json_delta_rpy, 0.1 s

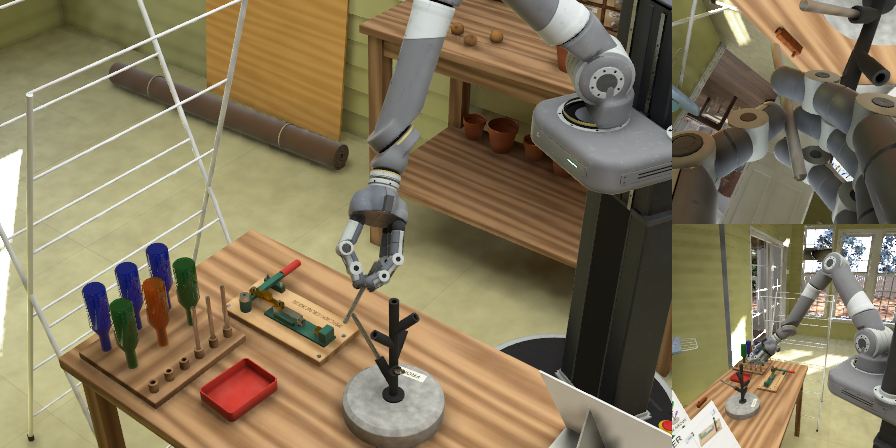R 651 152 278, 47 56 -68, -88 32 -35, 4, tips 0 -11 175, 30 0 175, 0 16 179, -30 4 176. Base. Camera 1199 1437 1388, -29 -76 -58, -93 38 -3

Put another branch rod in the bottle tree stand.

{"arm": {"position": {"x": -12.6, "y": -0.1, "z": -0.7}, "rotation": {"roll": -0.7, "pitch": -1.5, "yaw": 3.6}, "grip": 0.00}}
